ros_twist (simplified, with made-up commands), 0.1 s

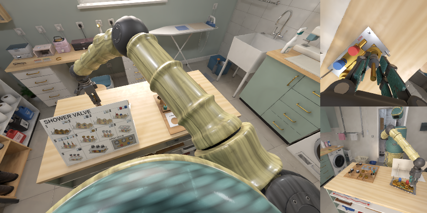R 818 259 982, 0 -1 -100, 94 35 0, 27. Base. Head -16 50. Camera 124 -21 1614, 61 -17 -77, -27 -96 0

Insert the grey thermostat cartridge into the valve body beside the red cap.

twist: {linear: {x: -0.013, y: 0.004, z: -0.032}, angular: {x: 0.00, y: 0.00, z: 0.00}}
gripper: {position: 0.017}
cmd_vel: {linear: {x: 0.000, y: 0.000}, angular: {z: 0.00}}
head: {pan: 0.00, tilt: 0.00}
